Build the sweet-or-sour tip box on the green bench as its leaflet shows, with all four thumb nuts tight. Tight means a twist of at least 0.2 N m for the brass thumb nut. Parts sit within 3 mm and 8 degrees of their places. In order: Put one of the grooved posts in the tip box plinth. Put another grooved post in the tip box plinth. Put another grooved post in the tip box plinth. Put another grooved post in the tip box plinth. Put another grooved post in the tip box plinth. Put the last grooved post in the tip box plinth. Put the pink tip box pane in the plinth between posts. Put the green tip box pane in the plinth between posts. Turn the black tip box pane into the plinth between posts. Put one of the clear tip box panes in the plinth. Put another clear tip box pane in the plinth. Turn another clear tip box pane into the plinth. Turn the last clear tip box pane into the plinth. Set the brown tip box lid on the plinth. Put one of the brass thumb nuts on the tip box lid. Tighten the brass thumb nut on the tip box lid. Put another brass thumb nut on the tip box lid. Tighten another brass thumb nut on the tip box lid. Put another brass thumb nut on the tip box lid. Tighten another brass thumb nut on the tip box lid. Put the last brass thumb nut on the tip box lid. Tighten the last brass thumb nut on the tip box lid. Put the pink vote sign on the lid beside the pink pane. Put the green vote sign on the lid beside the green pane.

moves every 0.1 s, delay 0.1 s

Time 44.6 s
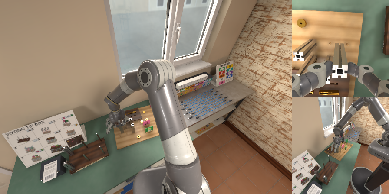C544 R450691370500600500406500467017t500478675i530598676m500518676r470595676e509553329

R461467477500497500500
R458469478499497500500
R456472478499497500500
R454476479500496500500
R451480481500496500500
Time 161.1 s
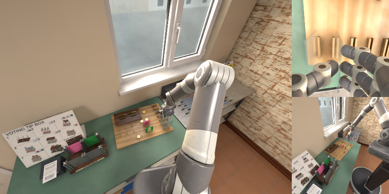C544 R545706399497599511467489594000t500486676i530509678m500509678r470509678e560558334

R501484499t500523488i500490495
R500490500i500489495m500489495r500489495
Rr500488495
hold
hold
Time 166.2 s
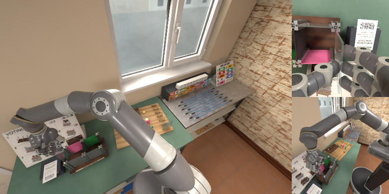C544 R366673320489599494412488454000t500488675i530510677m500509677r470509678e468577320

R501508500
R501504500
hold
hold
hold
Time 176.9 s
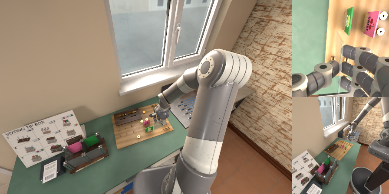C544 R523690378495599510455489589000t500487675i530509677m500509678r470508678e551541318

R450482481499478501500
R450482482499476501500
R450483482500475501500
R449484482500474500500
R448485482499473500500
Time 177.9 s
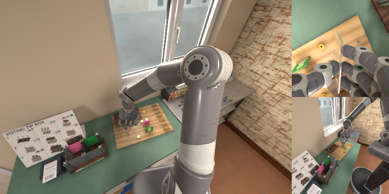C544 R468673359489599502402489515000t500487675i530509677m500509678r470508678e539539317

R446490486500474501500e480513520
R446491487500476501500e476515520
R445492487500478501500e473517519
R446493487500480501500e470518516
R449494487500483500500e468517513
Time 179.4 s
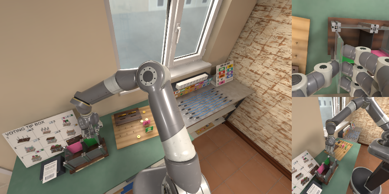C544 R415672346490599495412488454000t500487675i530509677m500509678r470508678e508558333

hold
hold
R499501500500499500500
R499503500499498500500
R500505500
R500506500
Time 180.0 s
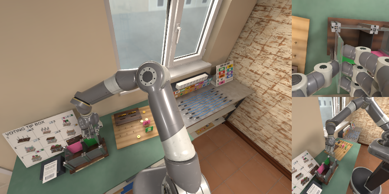C544 R414673346490599494413488452000t500487675i530509677m500509678r470508678e508558334

R500506500
R500505500
hold
hold
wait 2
R500511500
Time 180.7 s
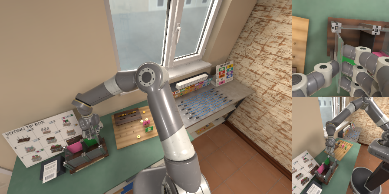C544 R414675346490599494413488452000t500487675i530509677m500509678r470508678e507560335

R500523500
R500534500
R501541500
R501543499e490523513
R500539500
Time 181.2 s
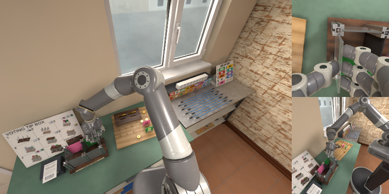C544 R414690346490599493413488453000t500487675i530509677m500509678r470508678e503566339

R501530500
R500520499
R500509500
hold
R501500501
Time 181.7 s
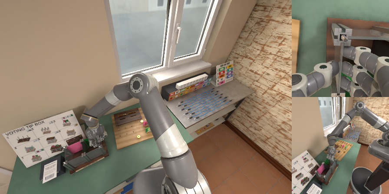C544 R414704346490599493413488452000t500487675i530509677m500509678r470508678e499575343

hold
Rt500516492i500492496m500491496r500492496
Rt500506498i500497499m500497499r500497499
Rt500499500i500501500m500501500r500501500
Rt500498500i500502500m500502500r500502500
Rt500497500i500503500m500503500r500503500
Rt500496500i500504500m500504500r500504500
Rt500486500i500512500m500513500r500514500
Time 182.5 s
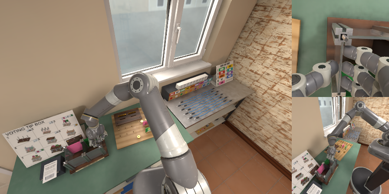C544 R414704346490599494413488452003t500485675i530512678m500511678r470511678e499574342

Rt500479500i500518500m500521500r500517500
Rt500474500i500523500m500519500r500523500
Rt500472501i500526501m500521501r500526501
Rt500471500i500529500m500525501r500525501
Rt500470500i500530500m500530501r500530500
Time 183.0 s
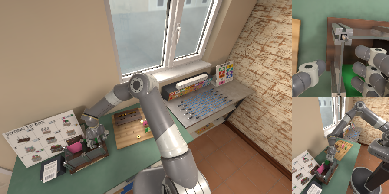C544 R414704346490599494413488452051t500460676i530536678m500534678r470535678e499575342

Rt500469499i500528499m500532499r500532499
Rt500470499i500524500m500528499r500532499
Rt500475500i500526500m500529499r500523500
Rt500487501i500519500
Rt500494500r500508499
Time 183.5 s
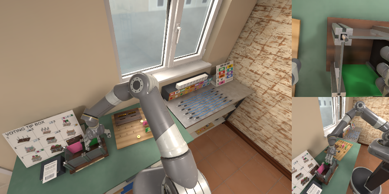C544 R414704346490599494413488452147t500414676i530584679m500584679r470583679e499575342

Rt500495499
Rt500496499
Rt500497499r500502500
R500498500
R500489500
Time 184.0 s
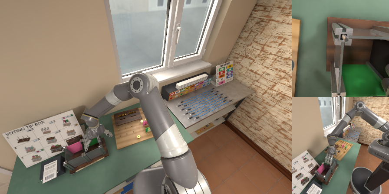C544 R414704346490599494413488452152t500408676i530590678m500590678r470589678e499575342

R500478500
R501472499500501500500
R501472499500503500500
R503479502500504500500
R506489505500505499500
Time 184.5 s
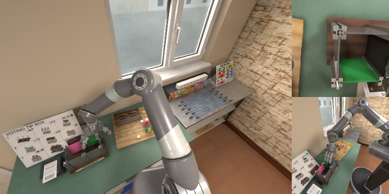C544 R414693346489599494412488454152t500408676i530590678m500590678r470590678e502568339

R514497511500509499500
R522503518500513499500
R532507525500518499500
R537510529500523499500e519495503
R537512534500527498500e516498504
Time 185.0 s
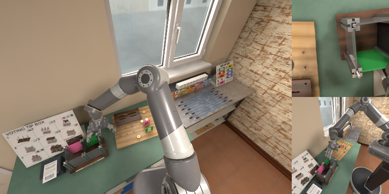C544 R425692354490599497404489474152t500408676i530590678m500590678r470590678e509563338

R533514537500529498500e510501504
R528515539500530498500e504505505
R524516540500530498500e501509507
R520516541500529498500e498513509
R517517542500529498500e496517510
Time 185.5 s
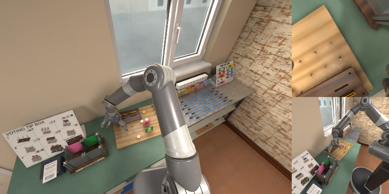C544 R443701377493600502407493535152t500408676i530590678m500590678r470590678e514567343

R515517543500529498500
R514518545499529498500
R513519548499529498500
R512520550499528499500
R512519547500525499500
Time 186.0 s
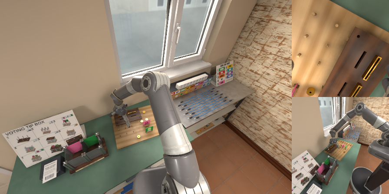C544 R451709399498600502437498577152t500408676i530590678m500590678r470590678e511578349

R511518541500520499500
R508515532500513500500
R505512523501508500500
R503511512
R501511504
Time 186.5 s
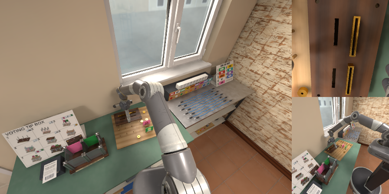C544 R456719420500600500466500594152t500408676i530590678m500590678r470590678e507595355

R501508501
hold
hold
hold
R500510500
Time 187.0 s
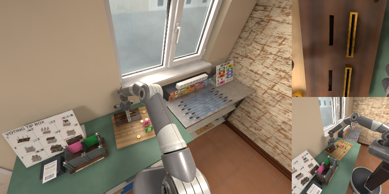C544 R457722421500600501466499594152t500408676i530590678m500590678r470590678e507598355

R500520500
R499523499
R499518500
R500511499
hold
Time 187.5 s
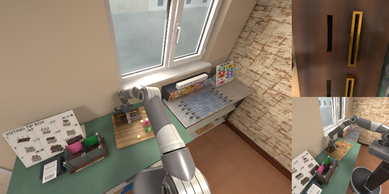C544 R457731421500600501466499594152t500408676i530590678m500590678r470590678e506604356

hold
hold
R500500500t500508500i500492500m500492500r500492500
Rt500512500i500489500m500489500r500488500
Rt500511500i500489500m500490500r500489500
Rt500504501i500502500m500503500r500502500
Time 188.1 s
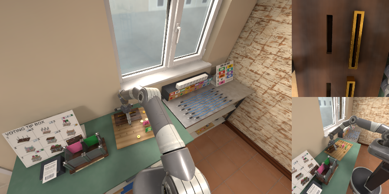C544 R456732421500600501466499594143t500415676i530581678m500581679r470581678e506605356

Rt500509504i500499502m500499502r500498502
Rt500519506i500493503m500493503r500492503
Rt500524506i500487504m500488503r500486504
Rt500523505
R500496500t500525504i500486503m500487503r500485503
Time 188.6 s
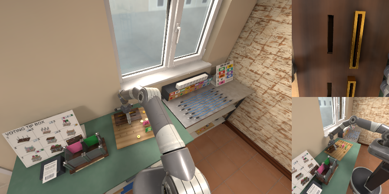C544 R456732421500600501466499594141t500418677i530582679m500582679r470582679e506605356

R500489500m500487502e505492500
R500481501
R500478500i500487502
R500482500
R500491500
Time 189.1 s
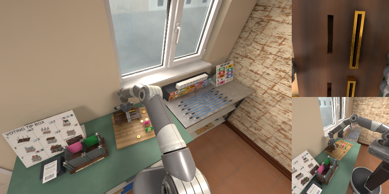C544 R456725421500600501466499594140t500418677i530581679m500581679r470581679e507600356

hold
hold
hold
R497492494
R492485488
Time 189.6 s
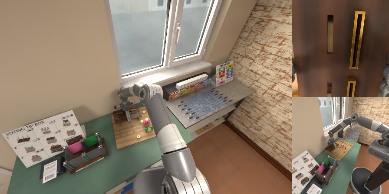C544 R456723421500600501466499594140t500418677i530582679m500581679r470581679e507599356

R485477482
R480472475
R476467468
R473465463
R471464461499499500500
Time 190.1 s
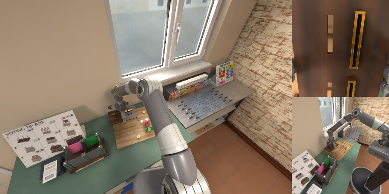C544 R446709407499600502467498594140t500418677i530582679m500581679r470581679e503581348

R470466460499498500500
R469470458499497499500e489477481
R468474456499497499500
R466479455499497500500
R465483454500497500500
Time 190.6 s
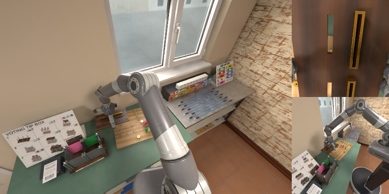C544 R430694386500600501463499593140t500418677i530582679m500581679r470581679e498570339

R465487453500497499500
R465491452499497499500
R465496452499497500500
R465499452500497500500
R466500452500497500500
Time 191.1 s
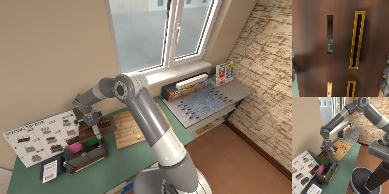C544 R408688357500600501457499590140t500418677i530582679m500581679r470581679e484565326

R467501453500497500500
R471502460e481507488
R477502468500498501500
R484502478
R490504485
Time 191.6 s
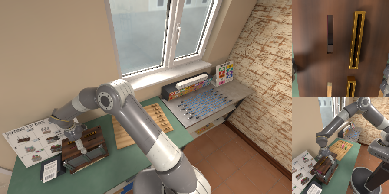C544 R393689337501600501454499589140t500418677i530582679m500581679r470581679e475567320

R495509492499500500500
R499512498
R500508501
hold
hold
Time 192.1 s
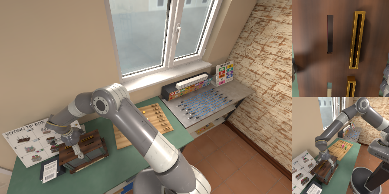C544 R390694333501600501453500588140t500418677i530582679m500581679r470581679e472571319

hold
hold
R501502500
R501506499501500500500
R501508499
R500506500
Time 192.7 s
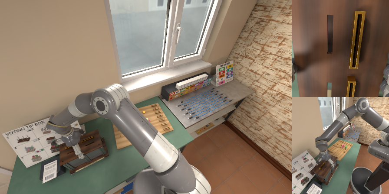C544 R390696333501600501453499588140t500418677i530582679m500581679r470581679e471571319

R501503501t500524504m500486503r500485503
hold
hold
hold
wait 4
R501505500
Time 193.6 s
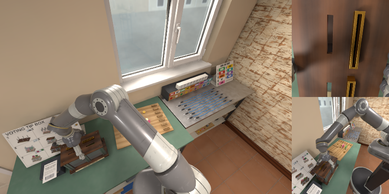C544 R390698333500600501453499588140t500418677i530581679m500581679r470581679e471572319

R501510500
R501508500
R500502500500500500500
hold
hold
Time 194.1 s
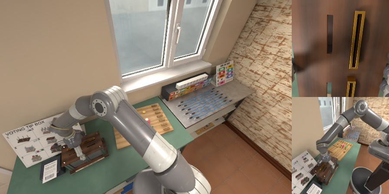C544 R390701333501600501454499589141t500417677i530582679m500582679r470581679e469574319

R501500500t500512503i500493502m500493502r500493502
Rt500501500i500500501m500500501r500500501
Rt500499500i500502500m500502500r500502500
Rt500497500i500502500m500502500r500502500
Rt500496500i500503500m500503500r500503500
R500500500t500493500i500506500m500505500r500506500
Rm500505500
R500500500i500503500r500503500
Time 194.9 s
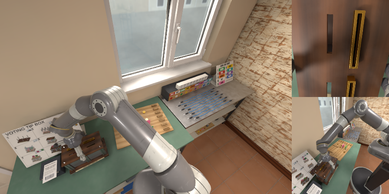C544 R390701333501600501454499589152t500410677i530588678m500588679r470588679e469574319

Rm500502500
hold
Rt500500499m500500499r500501499
hold
R500493500
R500482500m500501500
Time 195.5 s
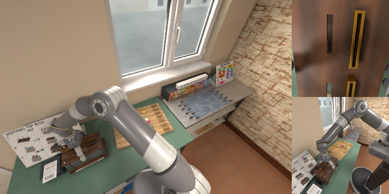C544 R391700333501600501454499589152t500408676i530590678m500590678r470590678e470573319

R500473500t500499500
R501470500
R501477500
R500490500
hold
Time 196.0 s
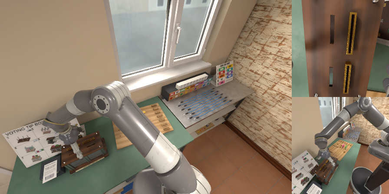C544 R390688333500600502454499589152t500407676i530590678m500591678r470591678e473567317

hold
hold
Ri500502499r500502499
Ri500511495r500511495
Ri500517491r500517491
Ri500528483r500523487
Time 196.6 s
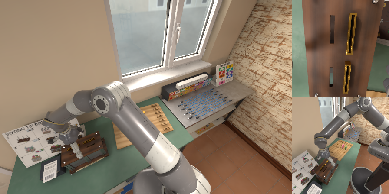C544 R390688333501600501453499589152t500407676i530596676m500591678r470596675e473567317

Ri500523485r500518488
Ri500518487r500515490
Rr500510492
Rr500507494
Rr500504496
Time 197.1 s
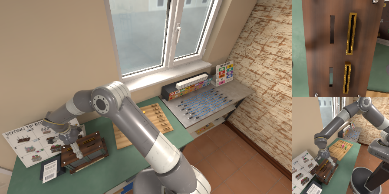C544 R390688333501600501454499589152t500407676i530624658m500591678r470621660e473567317

R505499501t500509500m500492500r500503498
R512498504t500512500m500488500
R520498508500498500500t500511500m500489500
R527499512500496500500t500509499m500490499
R531501513500494500500t500508499m500490499
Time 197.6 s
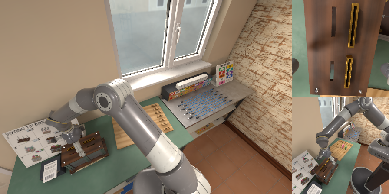C544 R397688336501600502452499587136t500419676i530625657m500578679r470625656e478563319

R532502513500493500500t500507499m500489499
R532502512499493500500t500507500m500488500e522491511
R531502513499492500500t500507500m500487500e522493512
R532503514500492499500t500507500m500487500e521493509
R532503513500492499500t500508500m500488500
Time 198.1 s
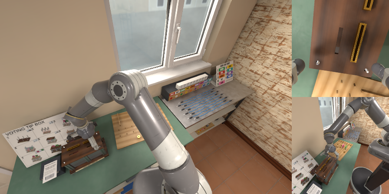C544 R414689343500600501439499580108t500429676i530625657m500560678r470625657e491558324

R532503513499491500500t500509500m500488500
R532503513499491500500t500509500m500488500
R532504513500491500500t500509500m500488500
R531505513500491500500t500510500m500488500
R531505513500491499500t500510500m500488500
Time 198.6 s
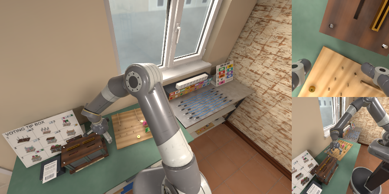C544 R431691349500600501428499569082t500439676i530625657m500544678r470625657e500554326

R532506513500491499500t500510500m500489500
R532507512500490500500t500511500m500495500
R532508511499490500500t500512500m500496500
R531509511500491499500t500512500
R530511511500491499500t500512500
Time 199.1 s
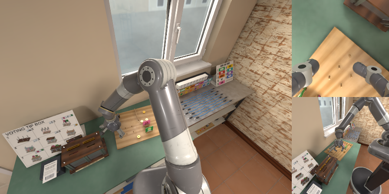C544 R450695356500600500415499553052t500455676i530625657m500531678r470625657e513553330

R530512511500491500500t500504500
R531513511500492500500t500505499i500499501m500490498r500498501
R530515510500492500500t500504499i500500499m500499500r500499500
R528517509500492500500t500505500r500500499e516508512
R527518508500493499500t500502500i500501499m500501500r500501499
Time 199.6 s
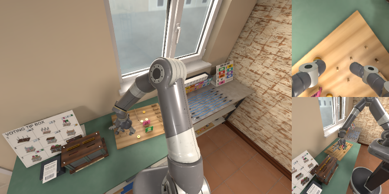C544 R465702362500600500408499539038t500464676i530624658m500525677r470623658e520554334

R527519507500494500500t500507498i500499500m500490497r500498502
R526520507500494500500t500502500i500503497m500502500r500501500
R527521508500496500500i500505496m500504501
R524520507500497500500i500503497
R519518506i500503497
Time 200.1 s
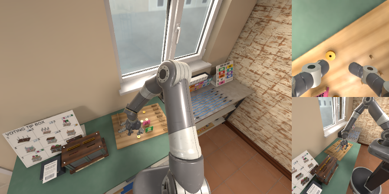C544 R482714366500600500404500527036t500468675i530620661m500527677r470625657e528562341

R512516503i500505496
R506515501i500508493
R501510500
R500504501i500504496
Ri500500499
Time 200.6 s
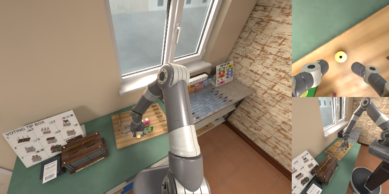C544 R486722367500600500404500526037t500468676i530625657m500529678r470625657e527566344

hold
hold
Ri500501500
hold
R499500500
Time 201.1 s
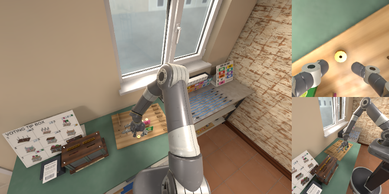C544 R486722368500600500404500526037t500468676i530625656m500529678r470625657e527565344

hold
hold
hold
R499507499
R499515499
